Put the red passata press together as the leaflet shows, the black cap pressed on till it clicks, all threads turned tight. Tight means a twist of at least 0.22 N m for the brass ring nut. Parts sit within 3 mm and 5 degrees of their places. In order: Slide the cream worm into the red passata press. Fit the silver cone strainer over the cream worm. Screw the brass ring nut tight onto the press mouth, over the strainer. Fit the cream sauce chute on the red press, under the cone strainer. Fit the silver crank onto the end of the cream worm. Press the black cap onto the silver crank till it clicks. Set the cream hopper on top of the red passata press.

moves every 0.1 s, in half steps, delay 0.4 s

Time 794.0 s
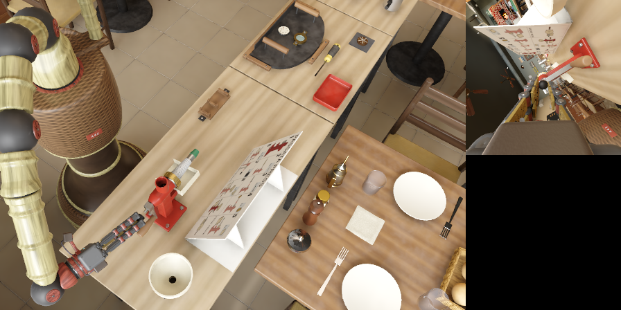C561 R441789354570510571459587528020e379712382

hold
R501496504
R503496508
hold
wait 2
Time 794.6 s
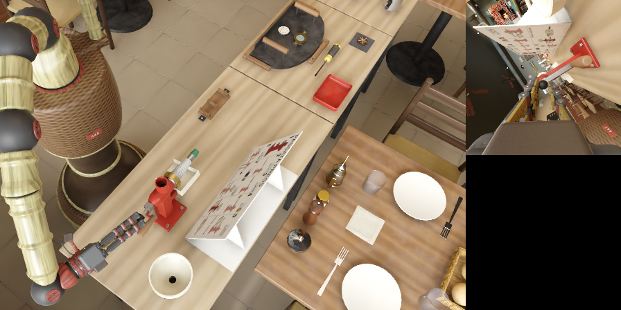C561 R441789354570510571459587528020e379712383

R501496504
R501496509
R503496512
R504496514
R506496513
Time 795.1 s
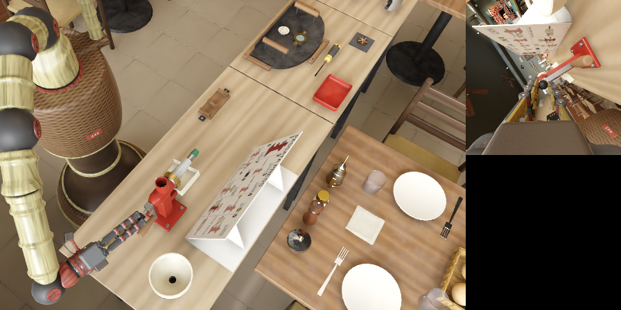C561 R442789355570510571459587528020e379712383

R505496511500498500500
R505496511
R505496511
R506496513
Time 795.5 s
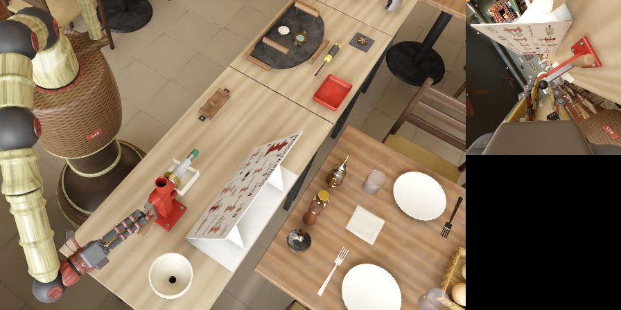C561 R442789356570510571459587528020e380710384

R507496514
R506496513
R505496511
R506496513
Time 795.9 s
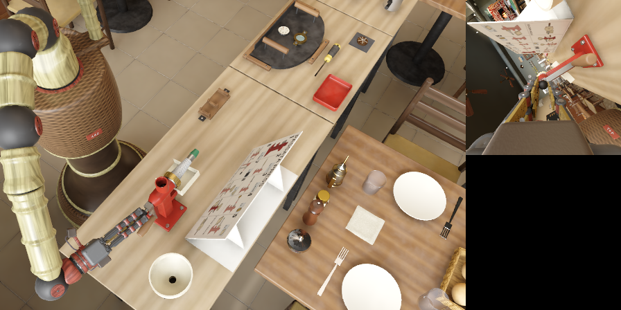C561 R443789358569510571459587527020e380710384

R508496516
R509496518
hold
R508496516
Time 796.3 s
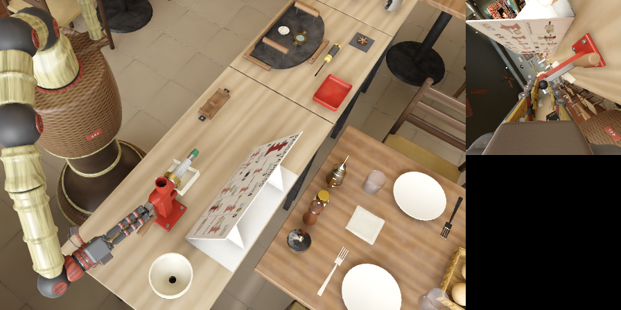C561 R444789359569511571459587527020e381709385

hold
hold
R504496509
R501496504
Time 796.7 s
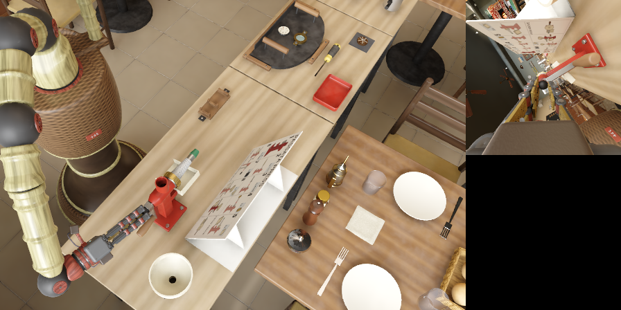C561 R444789359570511571459587527020e381708385

R498496501
R496496498
hold
hold
hold
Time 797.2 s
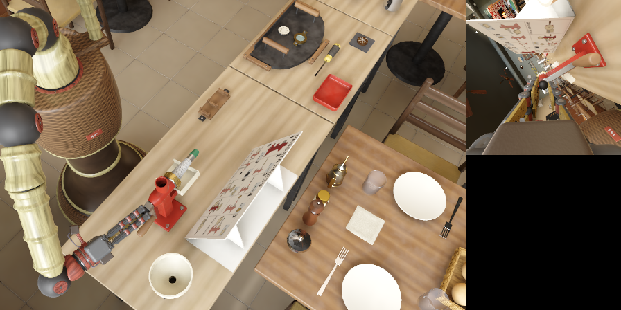C561 R445789359569511571459587527020e381708385

R497496499
hold
R496496498
hold
hold
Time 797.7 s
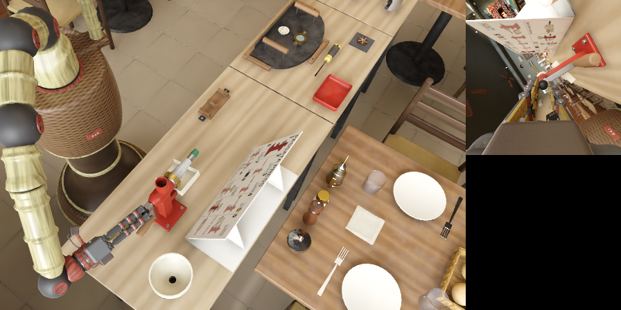C561 R444789359569511572459587527020e381709385

hold
hold
R499496503500500500500
hold
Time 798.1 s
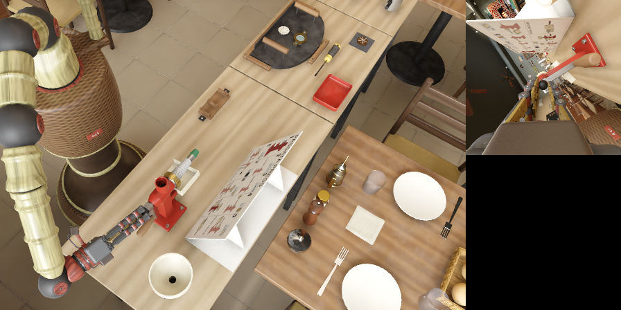C561 R444789359569510572459587527020e381710384

hold
hold
R501496504
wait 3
R501496504500500500521
hold
hold
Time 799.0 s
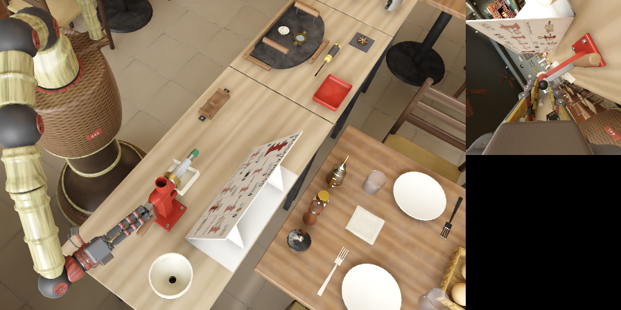C561 R444789359569510572459587527020e381709384

hold
hold
hold
hold
hold
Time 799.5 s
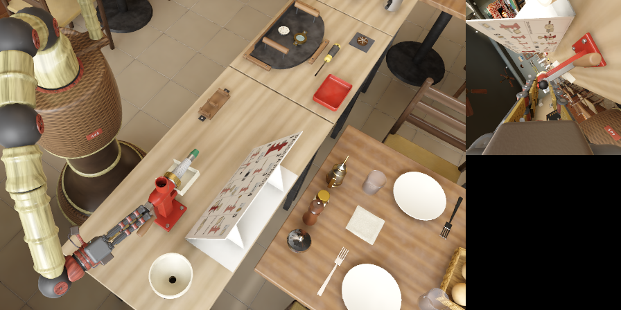C561 R444789359569510572459587527029e381709385

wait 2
R488492486
R476488468498502504488
R472484454491502515500
R479482449484502530500
R502476451473504546500
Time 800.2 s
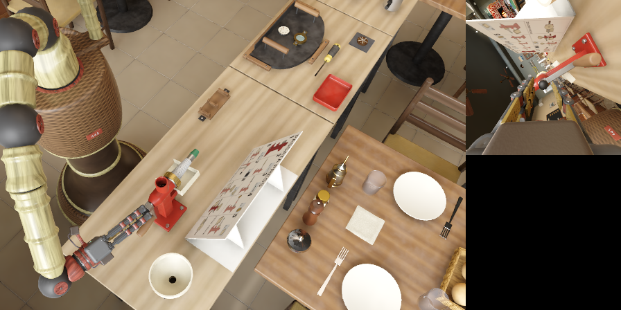C561 R444789359569510572459587527041e381709385

R523476459466508558500
R534478461462510563500
R531486460461512564500
R528490455459516562500
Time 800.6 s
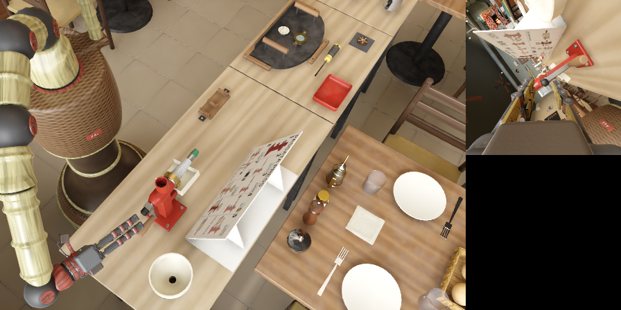C561 R439787349568522570449583523038e378706383

R527494454458518561500
R525498455456518560500
R524504453453520557500
R523516459455520551500
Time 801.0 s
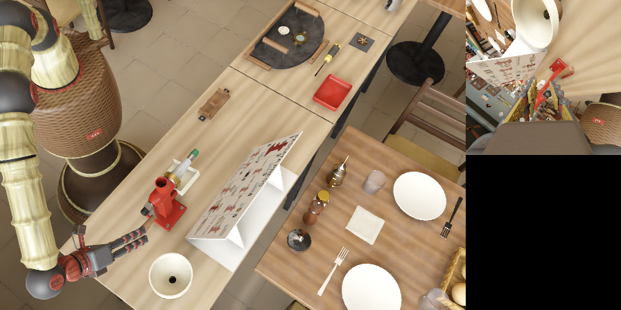C561 R445784340552566554418557510029e385686392

R517528467459518543500
R510530482473510527500
R502526496487504513500
R495518503
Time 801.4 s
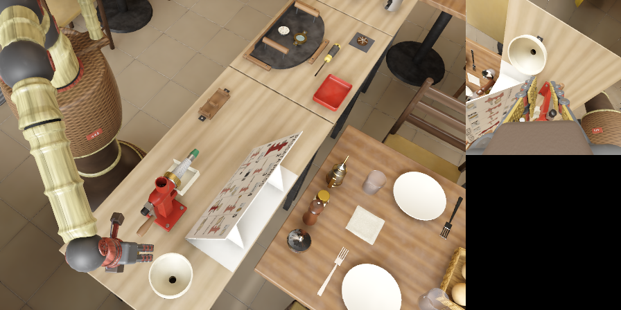C561 R451784329521595522403519511029e397674402

R493510504498502501500
hold
hold
R499498503
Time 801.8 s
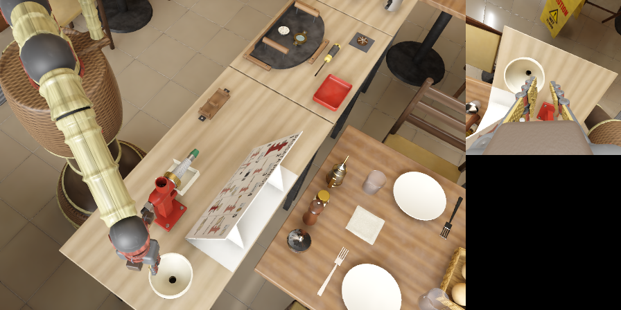C561 R454790323501600501402501518029e405675406

hold
hold
hold
R497496502
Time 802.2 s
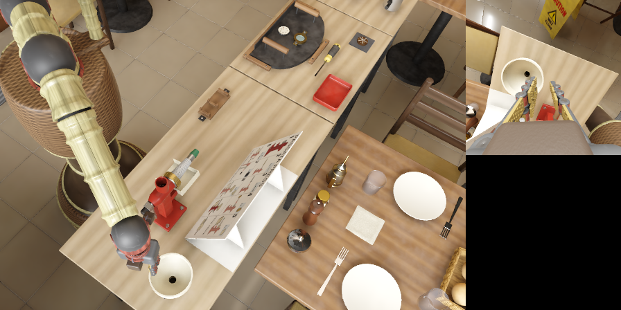C561 R453791324500600500402500519029e406675406

hold
hold
hold
R498506501
R499518503
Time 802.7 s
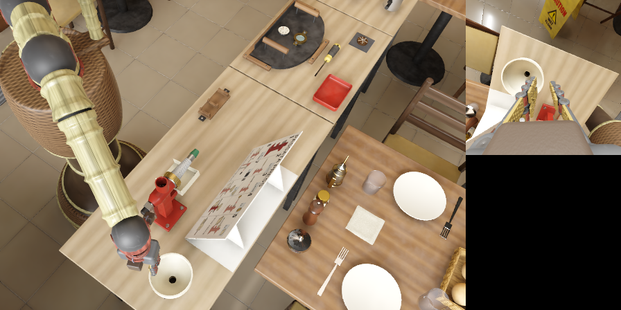C561 R453791324500600500402500519029e406675406

R501538504498500501500
R502550503
R501552504
R499542503
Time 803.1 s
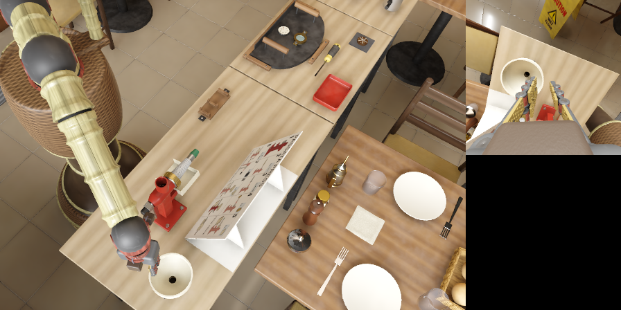C561 R453793324500600500402500519029e406675406

R498528501
R498520504
R498508504
hold
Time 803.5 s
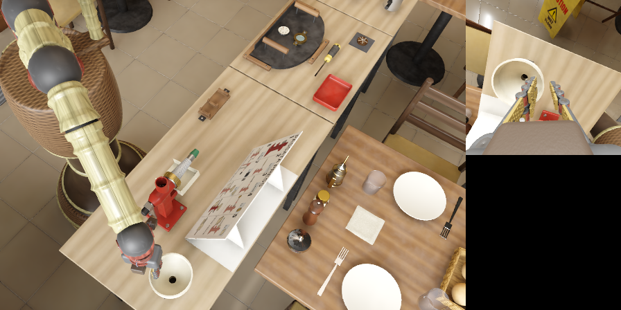C561 R454804324499600500402500519029e408681404

hold
R498496501500500500470
hold
hold
